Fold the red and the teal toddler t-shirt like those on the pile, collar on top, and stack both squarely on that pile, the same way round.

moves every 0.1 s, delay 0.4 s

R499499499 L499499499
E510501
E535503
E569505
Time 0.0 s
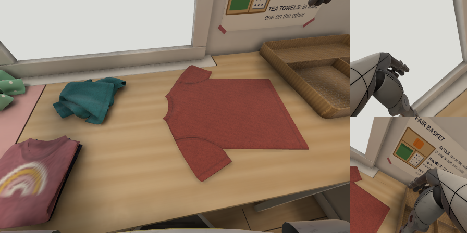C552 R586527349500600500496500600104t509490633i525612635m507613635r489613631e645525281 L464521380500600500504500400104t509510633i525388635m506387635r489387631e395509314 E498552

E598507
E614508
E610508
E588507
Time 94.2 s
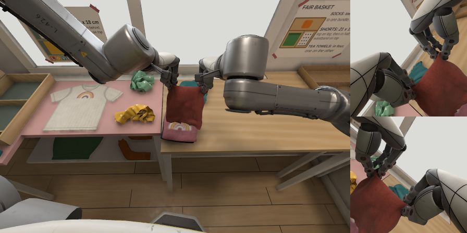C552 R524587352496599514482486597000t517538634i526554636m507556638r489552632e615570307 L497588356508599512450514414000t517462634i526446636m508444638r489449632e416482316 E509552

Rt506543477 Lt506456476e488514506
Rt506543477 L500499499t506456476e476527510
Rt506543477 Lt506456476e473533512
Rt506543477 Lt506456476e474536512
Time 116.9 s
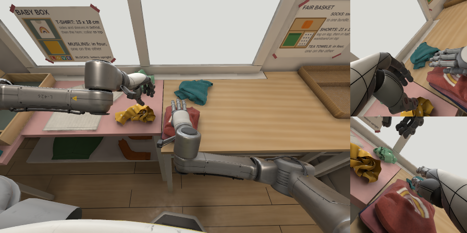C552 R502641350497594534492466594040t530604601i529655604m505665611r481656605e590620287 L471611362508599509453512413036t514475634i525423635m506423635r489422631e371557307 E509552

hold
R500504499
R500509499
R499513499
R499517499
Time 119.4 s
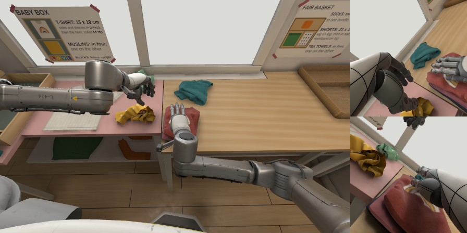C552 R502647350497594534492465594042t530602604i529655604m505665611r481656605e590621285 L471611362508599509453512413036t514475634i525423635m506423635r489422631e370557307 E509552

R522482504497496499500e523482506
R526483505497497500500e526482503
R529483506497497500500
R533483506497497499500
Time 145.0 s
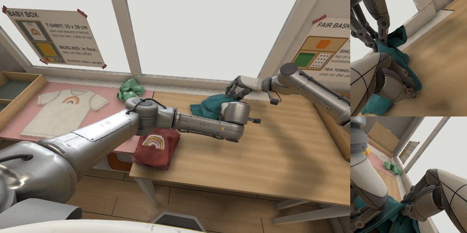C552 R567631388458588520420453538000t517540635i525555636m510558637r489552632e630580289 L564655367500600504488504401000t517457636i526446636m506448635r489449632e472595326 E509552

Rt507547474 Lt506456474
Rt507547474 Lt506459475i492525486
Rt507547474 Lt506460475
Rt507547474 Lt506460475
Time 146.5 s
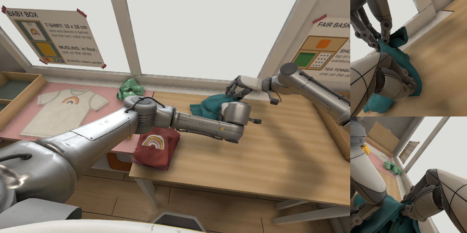C552 R566631388458588520420453538000t517540635i525555636m510558637r489552632e630580288 L563653365500600504487504401000t519450634i527445636m507451634r489449631e471594326 E509552

Rt507547474 L499498498
Rt507547474 Li498501499
Rt507547474 Lt500502500i499502499
Rt507547474 Lt501496498i499505498m500498501
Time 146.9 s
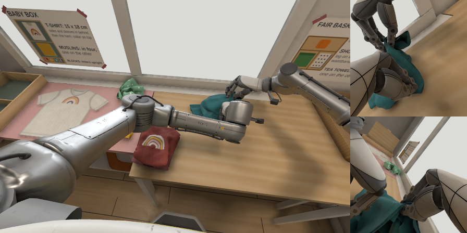C552 R566631388458588520420453538000t517540635i525555636m510558637r489552632e630580288 L563649362501600504488504401000t519450634i527445636m507451634r489449631e469593327 E509552

Rt507547474 Lt501493497i499507497
Rt507547474 Lt501495498i499506498
Rt507547474 L498498499t500500499i499503499m500497501
Rt507547474
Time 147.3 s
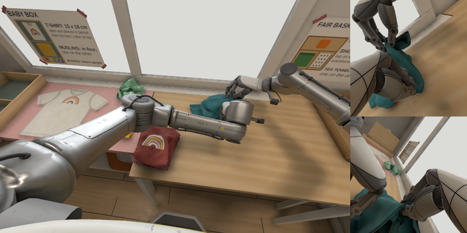C552 R566631388458588520420453538000t517540635i525555636m510558637r489552632e630580288 L563648362500600503487503401000t518452634i526443636m506449634r489445631e470593327 E509552

Rt507547474
Rt507547474
Rt507547474 Lm500497502
Rt507547474 Li499502499m499496502
Rt507547474 L500499501501500500500t499505501i500498500m500492503r500496500
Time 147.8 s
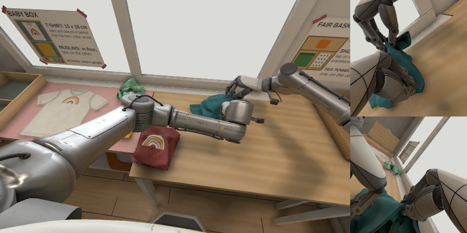C552 R566631388458588520420453538000t517540635i525555636m510558637r489552632e630580288 L562648362500600503487503401000t518452633i526443636m506449633r489445632e469593327 E509552

Rt507547474 L501500503503500500500t498511501i502490501m500488502r500491500
Rt507547474 L502500505505500499500t498514501i500488501m500487501r500491499
Rt507547474 L502500506506500499500i499492500r500492500
Rt507547474 L501501506506500499500t499505500m500496500
Rt507547474 L501502505507500499500i499500499
Rt507547474 L501503503507500499500m501500499
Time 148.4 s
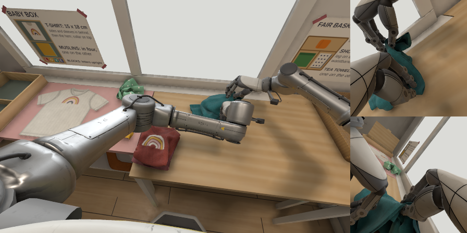C552 R566631388458588520420453538000t517540635i525555636m510558637r489552632e630580288 L563648363500600506488506401005t517459634i527437637m506439636r489439631e470593327 E509552

Rt507547474 L501504502506500499500
Rt507547474 L500505501504500499500t500499501
Rt507547474 L499506501i500501500
Rt507547474 L499507501t500499500m500501500e502500499
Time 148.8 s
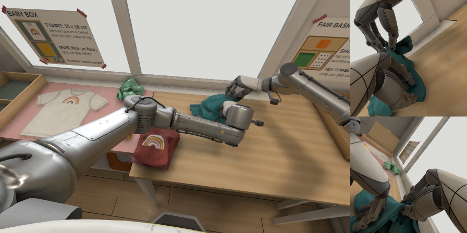C552 R566631388458588520420453538000t517540635i525555636m510558637r489552632e630580288 L564649366501599516488516402018t516467634i525432636m506433636r489433631e471594326 E509552

Rt507547474 L499507500
Rt507547474 L499505499
Rt507547474 L499503499
Rt507547474 L499501499
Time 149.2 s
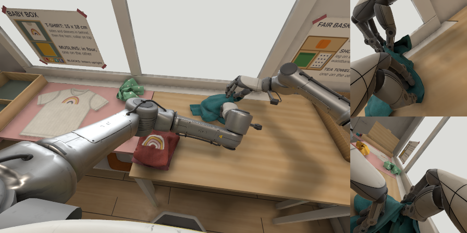C552 R566631388458588520420453538000t517540635i525555636m510558637r489552632e630580288 L565652368502598520488521403017t516466635i525433636m506433635r489433631e472595325 E509552

Rt507547474
Rt507547474 L499501500t500501501
Rt507547474
Rt507547474
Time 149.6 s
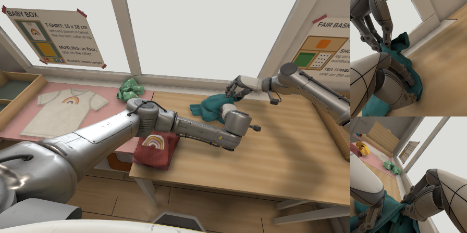C552 R566631388458588520420453538000t517540635i525555636m510558637r489552632e630580288 L565654368502598521488521403015t516465634i525433636m506434635r489433631e472596325 E509552

Rt507547474
Rt507547474
R499500501t507547474 Lt499505500i500498499m500497500r500497500
R500503503t507547474 L498501501t498509500i500494499m500494500r500494500
R500504504t507547474 L499501502t498514500i500491500m500491500r500491500
R501505504t507547474 L499500503t497519500i500489500m500489500r500489500
R501505504t507547474 L498500502t497519500
R500505504t507547474 L498501501t497517500i500496500m500496500r500496500
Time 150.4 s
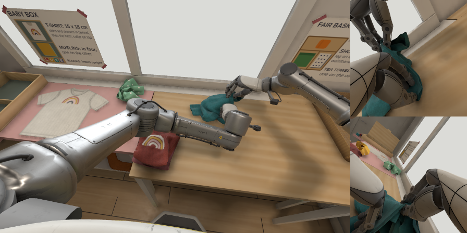C552 R567631388458588520420453538000t517540635i525555636m510558637r489552632e630581289 L565654368502598520488521403015t516465634i525433635m506433635r489432631e472596325 E509552

R500505504t507547474 L499501502
R501505505t507547474 L499501502
R500504504t507547474 L499502502499500500500t500498501i500501500m500501500r500502500
Rt507547474 L498502503496500500500t501486499i499506499m500503499r500505500
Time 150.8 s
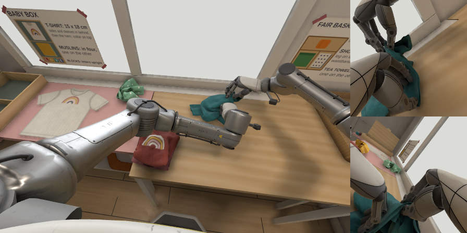C552 R567634391458588520420453538000t517540635i525555636m510558637r489552632e627582290 L565654369502598520488521403039t514476633i525422635m506421635r489421631e472595325 E509552

Rt507547474 L498503503494500501500t502474496i499512498m500506499
Rt507547474 L499503503493500501500t503470493i499514497m500508498
Rt507547474 L500501501492500501500t501484496i499509498m500506499r500504500
Rt507547474 L499500501493500501500t499499501i500502500m500504500r500506500
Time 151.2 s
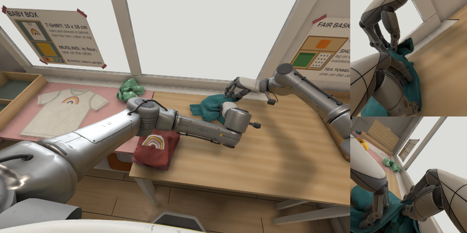C552 R568636393458588520420453537000t517540635i525555636m510558637r489552632e624584292 L565654370502598519488520403046t513483633i525421635m506421635r489420631e473595325 E509552

Rt507547474 L499500500495500500500t497508504i500498502r500507500
Rt507547474 L499500499497500500500t497509504i501497502m500501501r500505500
Rt507547474 Lt498506502m500501501r500504500
Rt507547474 Lt499504501m500501501r500504500
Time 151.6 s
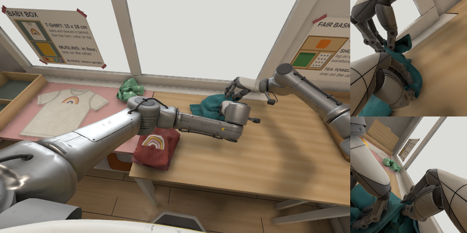C552 R568636393458588520420453538000t517540635i525555636m510558637r489552632e624584292 L565655371501600508488508401006t518454628i524435632m506428633r489425631e474594325 E509552

Rt507547474 Lt499504501
Rt507547474
Rt507547474 Lt499504501i500498501
Rt507547474
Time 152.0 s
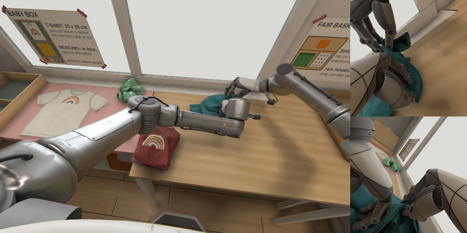C552 R568636393458588520420453538000t517540635i525555636m510558637r489552632e624584292 L565655371500600503488503401014t517462632i524434634m506430634r489432631e475593326 E509552

Rt507547474
Rt507547474 Lt499503501
Rt507547474
Rt507547474
Rt507547474 Lr500501500
Rt507547474
Rt507547474
Rt507547474
Rt507547474
Rt507547474
Rt507547474
Rt507547474
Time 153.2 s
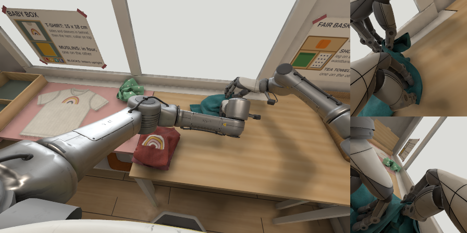C552 R568636393458588520420453538000t517540635i525555636m510558637r489552632e624584292 L565655371500600503488503401017t516465633i524433635m506431635r489436632e475593326 E509552

Rt507547474
Rt507547474
Rt507547474
Rt507547474
Rt507547474
Rt507547474
Rt507547474
Rt507547474
Rt507547474
Rt507547474
Rt507547474
Rt507547474
Rt507547474
Rt507547474
Rt507547474
Rt507547474
Rt507547474
Rt507547474
Rt507547474
Rt507547474
Rt507547474
Rt507547474 L498500499
Rt507547474 L498497499t499505501i501496501m500498501r500497500
Rt507547474 L498494498t499508501i501492501m500494501r500490500e501495502
Rt507547474 L499494496t498509500i500491500m500491500r500486500
Rt507547474 L498496494t499507500i500493500
Rt507547474 L498498494
Rt507547474 L498498494
Rt507547474
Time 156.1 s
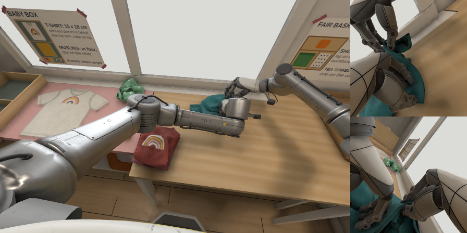C552 R568637393458588520420453538000t517540635i525555636m510558637r489552632e624584292 L565654371500600503488503401028t515471634i525427636m506427636r489430632e474592326 E509552

Rt507547474
Rt507547474 L499501499
Rt507547474 L499503499
Rt507547474 L499504499
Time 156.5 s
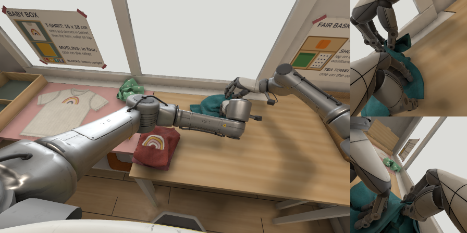C552 R568637393458588520420453538000t517540635i525555636m510558637r489552632e624584292 L565654369500600503488503401039t514476634i525422636m506422635r489422632e473592326 E509552

Rt507547474 L499504499
Rt507547474
Rt507547474 L498501499
Rt507547474
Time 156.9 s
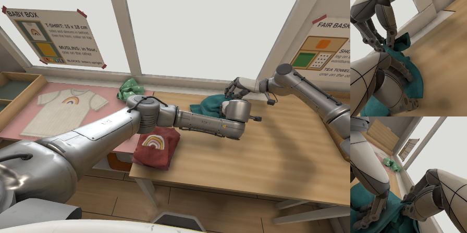C552 R568637393458588520420453538000t517540635i525555636m510558637r489552632e624584292 L565655369500600503488503401039t514476634i525422636m506422635r489421632e473593326 E509552

Rt507547474
Rt507547474 Lt500498500i500502500m500501500r500502500
Rt507547474 Lt501494500i500506500m500504500r500505500
Rt507547474 L499501500r500505500
Rt507547474 Li500506500m500504500r500505500
Rt507547474 L499501501t501495500i500506500m500504500r500506500
